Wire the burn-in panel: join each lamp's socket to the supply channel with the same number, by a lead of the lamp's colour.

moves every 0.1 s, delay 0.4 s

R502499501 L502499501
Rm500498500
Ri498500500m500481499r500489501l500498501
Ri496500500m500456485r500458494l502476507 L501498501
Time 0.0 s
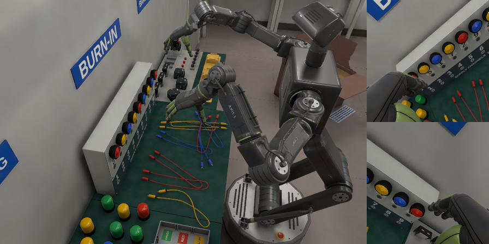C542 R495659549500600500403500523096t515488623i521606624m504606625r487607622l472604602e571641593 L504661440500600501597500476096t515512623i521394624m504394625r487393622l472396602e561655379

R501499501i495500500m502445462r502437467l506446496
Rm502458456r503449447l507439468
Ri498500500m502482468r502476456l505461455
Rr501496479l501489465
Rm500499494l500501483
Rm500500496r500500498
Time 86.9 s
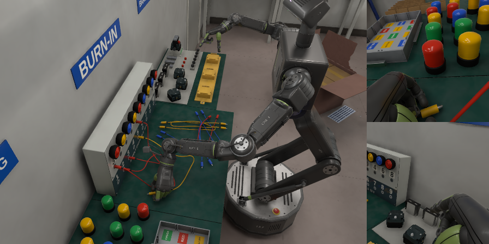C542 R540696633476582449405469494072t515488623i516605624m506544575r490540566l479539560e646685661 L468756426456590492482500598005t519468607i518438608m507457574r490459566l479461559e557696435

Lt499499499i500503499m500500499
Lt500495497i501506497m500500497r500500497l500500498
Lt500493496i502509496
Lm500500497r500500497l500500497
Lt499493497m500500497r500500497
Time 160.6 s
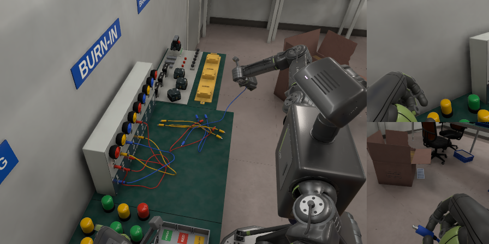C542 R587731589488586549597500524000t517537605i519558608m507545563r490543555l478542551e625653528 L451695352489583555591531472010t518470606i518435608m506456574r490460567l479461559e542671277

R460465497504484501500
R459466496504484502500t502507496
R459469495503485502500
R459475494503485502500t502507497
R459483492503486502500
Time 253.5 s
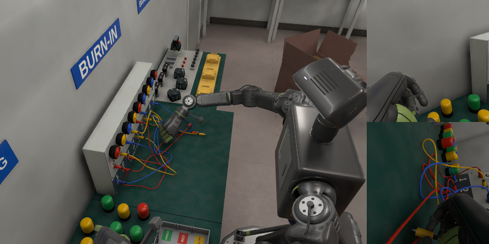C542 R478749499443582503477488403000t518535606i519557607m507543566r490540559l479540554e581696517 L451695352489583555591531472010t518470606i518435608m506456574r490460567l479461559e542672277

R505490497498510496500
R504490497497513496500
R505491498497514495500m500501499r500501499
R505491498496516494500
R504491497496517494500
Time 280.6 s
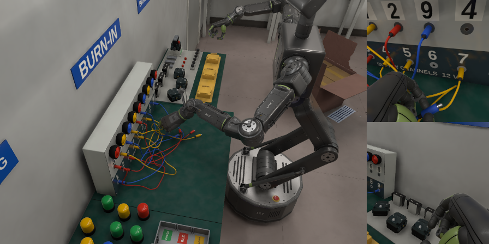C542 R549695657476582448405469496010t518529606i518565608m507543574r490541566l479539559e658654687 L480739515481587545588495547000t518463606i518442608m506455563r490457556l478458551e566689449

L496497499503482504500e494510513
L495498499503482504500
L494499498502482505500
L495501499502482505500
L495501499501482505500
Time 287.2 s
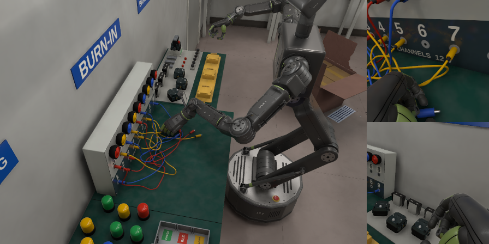C542 R549695658475582448405469496010t518529606i518565608m507543574r490541566l479539559e658654687 L481755525475590535580500559010t518471607i518435608m506456574r490460566l478461559e561700463

L500495499495502497500t499500500i500501500
L500495498497508498500
L501498495499515499500
L501499494500519500500e504487483
L501499495500518500500
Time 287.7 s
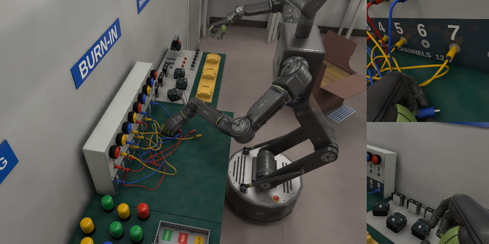C542 R549695658476582448405469496010t518529606i518565608m507543574r490541566l479539559e658654687 L481755525477592531581500559010t517471607i517435608m506456574r490460566l479461559e560699464

L501501497501512500500
L501503499
L501503499
hold
Lt501500500
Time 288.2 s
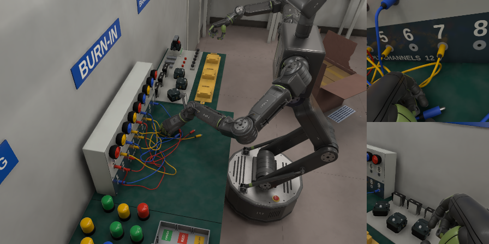C542 R549695657475582448405469496010t518529606i518565608m507543574r490541566l479539559e658654687 L482755523487593536594500534010t517471606i518436608m506456574r490460566l479461559e562694457

hold
L500501500t501495500i501505500
L500501501
L500501502t500496500
Li500505500
L501501501t499499500i500505500
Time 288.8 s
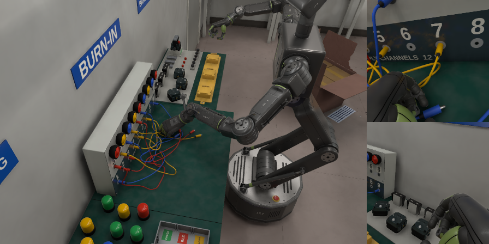C542 R549695658475582448405469496010t518529606i518565608m507543574r490541566l479539559e658654687 L482756523487592536594500534006t518469606i518438608m506456574r490460566l479461559e562694457

Lt500502500i500501500
Lt500497499i501504498m500500498r500500498l500500499
Lt500493497i501507496m500500497r500500497l500500497
Lt500492497i501508496m500500497
Lm500500497r500500497l501500497
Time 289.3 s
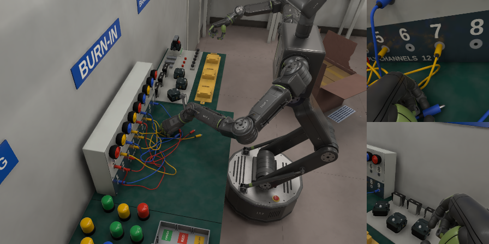C542 R549695657475582448405469496010t518529606i518565608m507543574r490541566l479539559e658654687 L482756524487592536594500534002t518467606i518442608m506456575r490460566l479461559e561695458

Lt501493497m500500497r500500497l501499498
Lm500500497l501499498
Lm500500497r500500497l500500498
L501500499t501491496i502509496m500500497l500500498
L501496499t502486493i503514492m500500497r500499497l500500498
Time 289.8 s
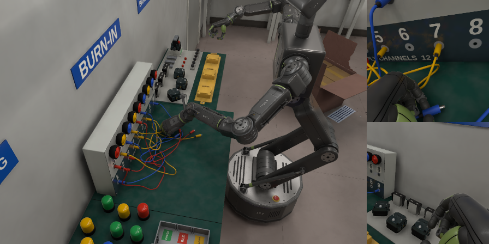C542 R549695658475582448405469496010t518529606i518565608m507543574r490541566l479539559e658654687 L482756524487592536594500534000t518465605i519443607m507456570r490460562l479460555e561695458

L502491499t502484492i503515491m500500497l500499498
L501486498500498501500t502485493i503514492m500500497r500499498
L501485498501497501500t501490495i502510495r500499498l500499498
L501486498502495501500t501493497i502508497m500499498
L501489498503492501500i502508496r499499499l500499499
L501489497504488502500t501492496r499499499
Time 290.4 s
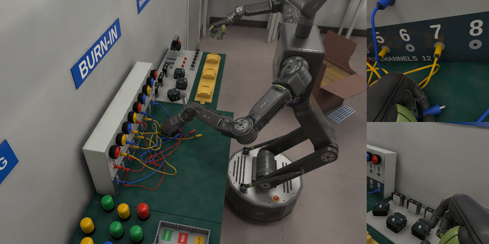C542 R549695658476582448405469496010t518529606i518565608m507543574r490541566l479539559e658654687 L482754524487592536594500534000t518465606i519444607m507456565r490459558l479459552e562694457

L501488497504486503500
L501487496505485503500
L500487495505484504500
L499487495505483504500e498502504
L499488494505483504500
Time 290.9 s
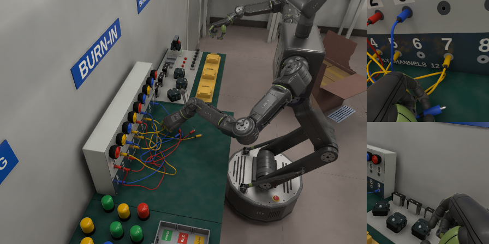C542 R549695658475582448405469496010t518529606i518565608m507543574r490541566l479539559e658654687 L482747523479590538588500548001t518465606i520444608m507455563r490458556l478458551e562694456

L498489492504483505500
L497490491503483505500
L496491491503483505500
L494492491503484505500
L493495491503484505500
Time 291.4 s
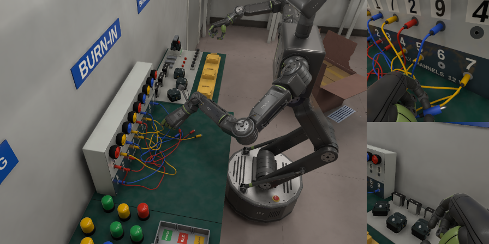C542 R549695658475582448405469496010t518529606i518565608m507543574r490541566l479539559e658654687 L480741520462585537569500572001t518465606i520444608m507455563r490458556l478458551e562696458

L491497492503483506500
L490499494502484506500
L491501496502485505500e492505518
L491502497501487504500
L492503497500490504500
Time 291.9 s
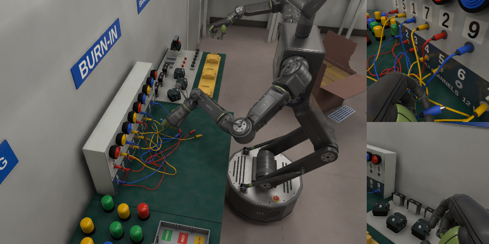C542 R549695657475582448405469496010t518529606i518565608m507543574r490541566l479539559e658654687 L476737515442577526541500591000t518465606i520444608m507455563r490458556l478458551e560700464

L491506497500494503500
L489508497501497502500
L486511496501498501500
L484514496500499500500
L486513496
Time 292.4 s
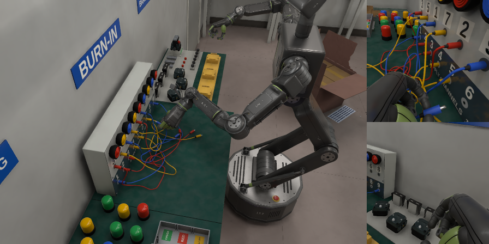C542 R549695658476582448405469496010t518529606i518565608m507543574r490541566l479539559e658654687 L470738513433572514521501598000t518465606i520444608m507455563r490458556l478458551e557703473

L490509498
L496505498
hold
hold
L500499499
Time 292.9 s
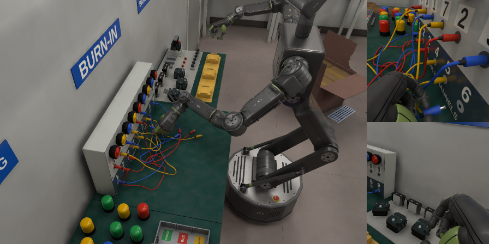C542 R549695658475582448405469496010t518529606i518565608m507543574r490541566l479539559e658654687 L463745512432572513519501598000t518465606i520444608m507455563r490458556l478458551e555704479

hold
L496501499
L493503499
L492505500
L492505500
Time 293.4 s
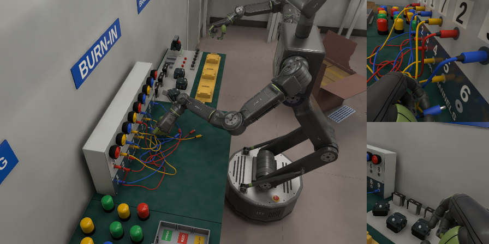C542 R549695658475582448405469496010t518529606i518565608m507543574r490541566l479539559e658654687 L462745512432572513519501598000t518465606i520444608m507455563r490458556l478458551e555704479

L491503500
L491501500
L493501500t501490495i501510494r500499500
L495501500t501488494i501512493
L495500500t502487493i501513492
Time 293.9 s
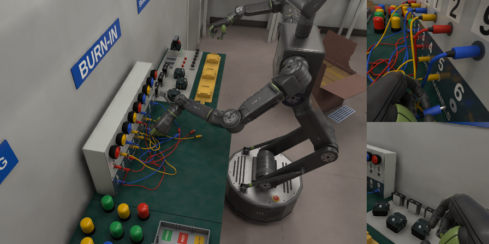C542 R549695658475582448405469496010t518529606i518565608m507543574r490541566l479539559e658654687 L458748512432572513519501598000t518465606i520444608m507455563r490458556l478458551e554704483

L495499500t502485492i501514491
L497497500t502483491i503516490
L499494500t503483490e497495498
L499492500
L499491501i503516489
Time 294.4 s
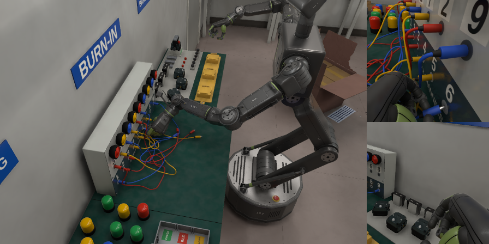C542 R549695658475582448405469496010t518529606i518565608m507543574r490541566l479539559e658654687 L455748513432572513519501598000t517465606i519444608m507455563r490457556l478458551e552703486

L499492501
hold
hold
L498492502t505476484i505522483
L498489504t505474482i505524481
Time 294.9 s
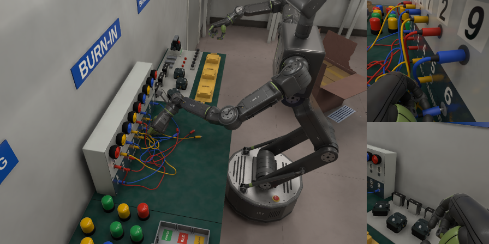C542 R549695657476582448405469496010t518529606i518565608m507543574r490541566l479539559e658654687 L455746513432572513519501598000t516465606i519444608m507455563r490457556l478458551e552702485

L497490505i506524480
L495491506t505474481i506525480
L493492507i506526479
L492492509t506474481
L492493510
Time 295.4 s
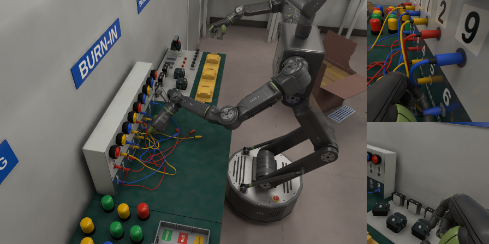C542 R549695657476582448405469496010t518529606i518565608m507543574r490541566l479539559e658654687 L455745513433573512518501598000t516464606i518443609m507455563r490457556l478458551e551701486

L492493511
L492493510
hold
hold
L496496504501501501500t506476482
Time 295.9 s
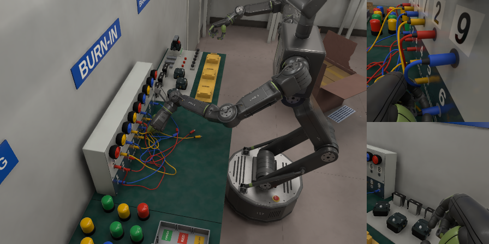C542 R549695657475582448405469496010t518529606i518565608m507543574r490541566l479539559e658654687 L453745514432573511517501598000t515462606i518441609m507455563r490457556l478458551e550701489

L499498500501501500500t505483489i505522485m500500503r500501502l500501501
L500498499500501500500t504496498i502507494m500501506r500502506l501502506
L500498500t503507501i500496498m500501510
L504496500t502509502i499494499m500501508r500502508l501502507
L510492499t501510502i499493499m500500506r500501506
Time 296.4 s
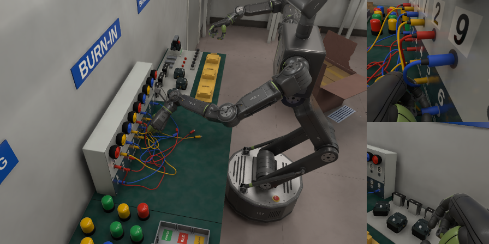C542 R549695657475582448405469496010t518529606i518565608m507543574r490541566l479539559e658654687 L453744514432573512517500598000t515462606i518441610m507455563r490457556l478458551e550701488

L518489496t500505500r500501505
L522487494500501500500t500501499r500500502
L522488494500503499500t500499499i500499500e507498476
L518490495500506498500r500499499
L515492496499510496500
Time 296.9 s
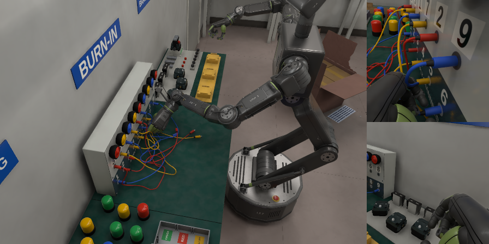C542 R549695658475582448405469496010t518529606i518565608m507543574r490541566l479539559e658654687 L458742514432573512518501598012t518472607i517434607m507456574r490460567l479461559e552702484

L515492496499513495500i500501501
L516490495498515495500
L518490495498516495500
L519490495498517495500i500501500
L519489495498518495500i500501500
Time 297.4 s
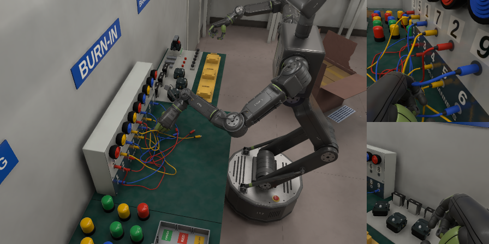C542 R549695658475582448405469496010t518529606i518565608m507543574r490541566l479539559e658654687 L467738512438576520531500595011t518471606i517434607m507456574r490460566l479461559e557700470

L519489495497518495500e512482472
L519490496497517495500
L519490497497517495500
L519490498496517495500
L519490500496517496500
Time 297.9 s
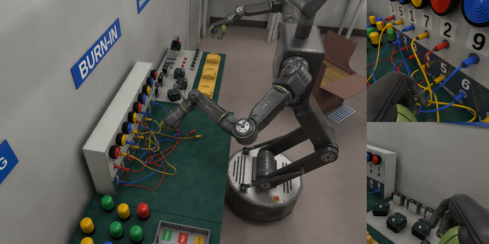C542 R549695657475582448405469496010t518529606i518565608m507543574r490541566l479539559e658654687 L478732510456583534562501578010t518471606i517435608m507456574r490459566l479461559e563693454

L519492502496517496500
L516495506496516497500
L512499509496515497500
L508506510496515497500
L505513508495515497500
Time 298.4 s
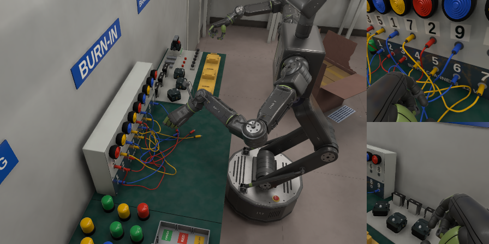C542 R549695657475582448405469496010t518529606i518565608m507543574r490541566l479539559e658654687 L489728510474589539583500555010t518471606i517435608m507456574r490459566l479461559e569685444

L503517505495516498500
L502518503495516498500
L501517501496515499500e499498500
L500516501496513499500e498498501
L500516500497510499500
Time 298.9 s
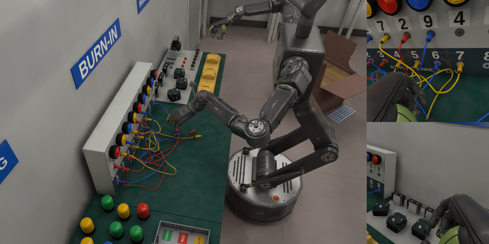C542 R549695657476582448405469496010t518529606i518565608m507543574r490541566l479539559e658654687 L493733515487592536595500532010t518471606i517435608m507456574r490459566l479461559e570684443

L501517500498507500500
L501517499499504500500
L501513500
L501507499
L501502499
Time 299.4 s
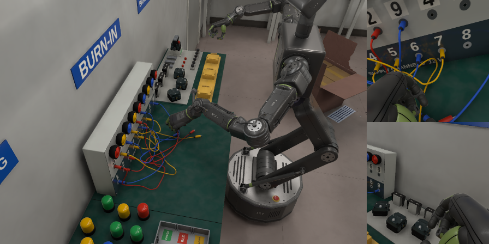C542 R549695657475582448405469496010t518529606i518565608m507543574r490541566l479539559e658654687 L493743515496595532599500511010t518471606i517435608m507456574r490459566l479461559e569685444

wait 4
L500498500
hold
hold
L501499499
hold
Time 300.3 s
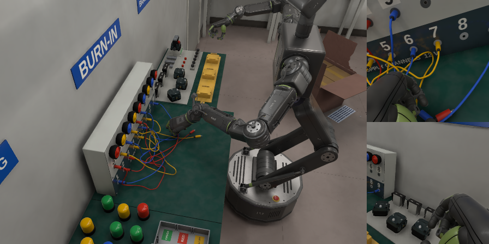C542 R549695657476582448405469496010t518529606i518565608m507543574r490541566l479539559e658654687 L493747515497595531600500510010t518471606i517435608m507456574r490459566l479461559e569686445

hold
L499500501500499502500
L496501503499499503500
L494502504499499505500
L492503505499498508500
L492504505500497509500
L492503505500498508500
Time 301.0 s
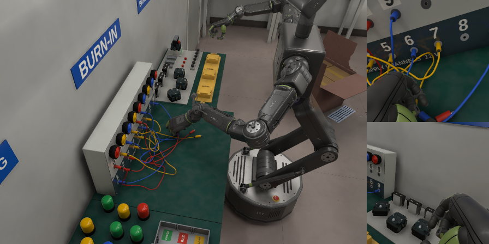C542 R549695657475582448405469496010t518529606i518565608m507543574r490541566l479539559e658654687 L491747516494595531599503511010t518471606i517435608m507456574r490459566l479461559e569687445

L494502505499498506500
L496502504499499504500
L498504502500500504500
L501506500500500504500
L506504500499500503500
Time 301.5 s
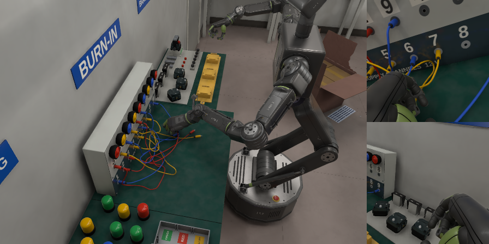C542 R549695657476582448405469496010t518529606i518565608m507543574r490541566l479539559e658654687 L487749519480594529598516514010t518471606i517435608m507456574r490459566l479461559e569693449

L509501501500500501500
L511502500501500497500
L511505499501499494500
L510507498501498491500t499501501
L509508497502498488500e495493500
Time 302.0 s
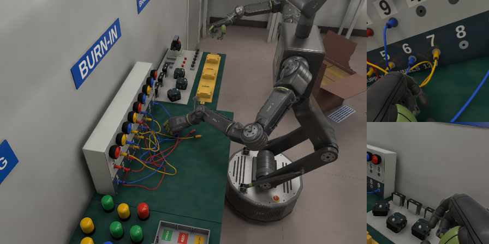C542 R549695657475582448405469496010t518529606i518565608m507543574r490541566l479539559e658654687 L489751520477593529597520514010t518470606i517435608m507456574r490459566l479461559e570695449

L507509496502498488500e494493500
L505508496502498490500t498503503
L504507497501498493500t497504503
L502506497500499497500t497506504
Lt496506504
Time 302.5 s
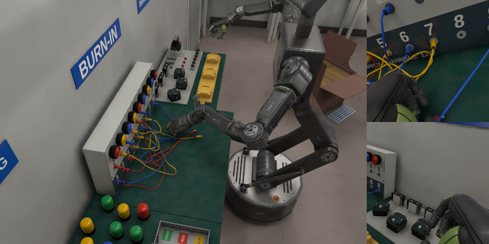C542 R549695658475582448405469496010t518529606i518565608m507543574r490541566l479539559e658654687 L493753519492594532598503518007t519467604i517435608m507456574r490459566l479461559e569692449

Lt496507505
hold
Lt495507505
hold
L502506497
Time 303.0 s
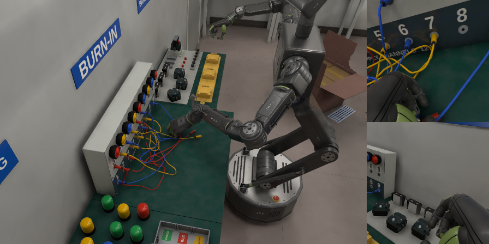C542 R549695658475582448405469496010t518529606i518565608m507543574r490541566l479539559e658654687 L493753519495594533598499519008t519469605i517435608m507456574r490459566l479461559e568692449

L502502498500500498500t495506504
L502497499500499497500t495506504
L499491500501499496500
L500489501501499495500t502497498
L501490501502499493500t504495497
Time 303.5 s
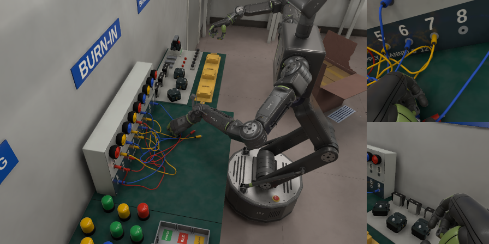C542 R549695658475582448405469496010t518529606i518565608m507543574r490541566l479539559e658654687 L494753519496595532598497519012t516473608i517435608m507456574r490459566l479461559e568692449

L503491502502499493500
L503491503501499494500
L503491503500499496500
L503491503
L504493503
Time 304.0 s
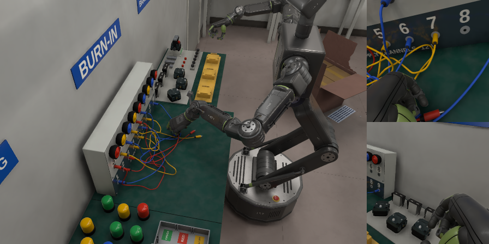C542 R549695657476582448405469496010t518529606i518565608m507543574r490541566l479539559e658654687 L495749520506594535597486521011t517471607i517435608m507456574r490459566l479461559e566689449

hold
L501498500
hold
hold
L499502498500501500500
